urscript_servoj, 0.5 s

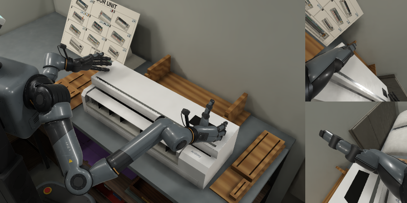R joints -36 33 53 113 56 -42 79, 329 -720 225, 91 14 -39, 9 -99 -14, 59, tips 124 25 44, 29 106 123, 6 95 127, -18 103 123. L joints 24 22 -58 125 7 -46 131, 431 -186 251, -6 -99 -10, -93 2 37, 28, tips 58 -103 74, 33 -143 96, 6 -153 101, -21 -139 103. Torso joints 655. Base. Camera -554 -849 1165, 66 28 -69, 39 -92 0
servoj([-0.6276, 0.5829, 0.9306, 1.9669, 0.9698, -0.7350, 1.3786]) # right
rq_move(98) # right
set_thumb([0.124, 0.025, 0.044]) # right
set_index([0.029, 0.106, 0.123]) # right
set_middle([0.006, 0.095, 0.127]) # right
set_ring([-0.018, 0.103, 0.123]) # right
servoj([0.4157, 0.3764, -1.0136, 2.1866, 0.1169, -0.8077, 2.2864]) # left
rq_move(180) # left
set_thumb([0.058, -0.103, 0.074]) # left
set_index([0.033, -0.143, 0.096]) # left
set_middle([0.006, -0.153, 0.101]) # left
set_ring([-0.021, -0.139, 0.103]) # left
set_torso([0.655])
set_base([0.000, 0.000, 0.0000])

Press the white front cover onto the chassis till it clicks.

servoj([-0.6128, 0.5834, 0.9049, 1.9288, 0.9720, -0.7332, 1.3702]) # right
rq_move(97) # right
set_thumb([0.124, 0.024, 0.044]) # right
servoj([0.4112, 0.3681, -1.0237, 2.1449, 0.1396, -0.7948, 2.2978]) # left
set_index([0.033, -0.142, 0.097]) # left
set_middle([0.006, -0.153, 0.100]) # left
set_ring([-0.022, -0.146, 0.093]) # left
set_torso([0.653])
set_base([0.000, 0.000, -0.0003])
